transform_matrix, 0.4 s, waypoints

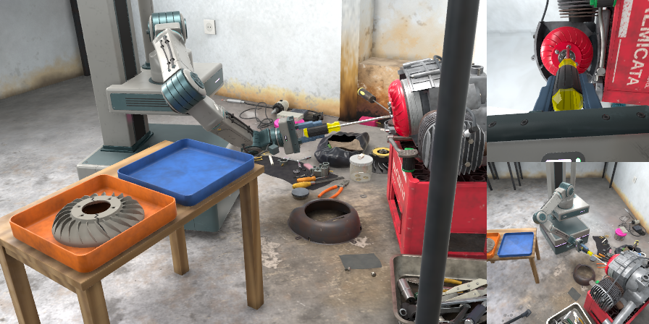R 563 -69 356, 97 14 19, 20 -2 -98, 31. Base. Camera 745 -1589 952, -25 87 -42, 97 25 -6
matrix: 0.133 0.198 0.971 0.563 -0.990 -0.023 0.140 -0.069 0.050 -0.980 0.193 0.356; gripper: 0.031
base: 0.000 0.000 0.000

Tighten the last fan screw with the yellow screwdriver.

matrix: -0.090 0.214 0.973 0.565 -0.515 -0.846 0.139 -0.073 0.852 -0.489 0.186 0.352; gripper: 0.021
base: 0.000 0.000 -0.001
